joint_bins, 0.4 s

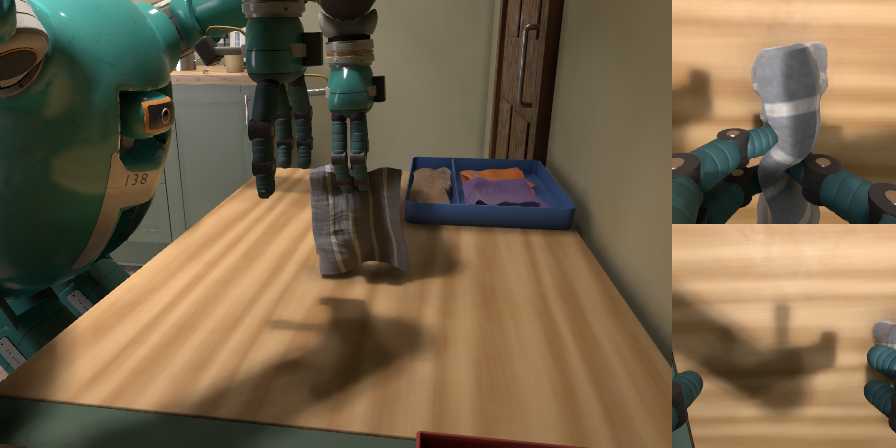R joints 151 91 -115 117 111 -81 -41, 446 -285 183, 1 0 -100, -1 100 0, 99, tips 0 -59 146, 12 58 147, -12 57 147. L joints 136 21 -94 72 110 -78 -16, 502 -124 129, 6 -1 -100, 5 100 0, 0, tips 0 7 143, 12 -9 145, -12 -7 145. Torso joints 372. Base. Camera 605 -845 318, -17 93 -32, 98 18 -1

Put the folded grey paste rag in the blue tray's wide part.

128 128 128 128 128 128 128 200 128 128 128 128 128 128 128 128 128 134 140 126 130 131 132 123 0 128 128 128 128 128 128 128 128 128 128 128 128 128
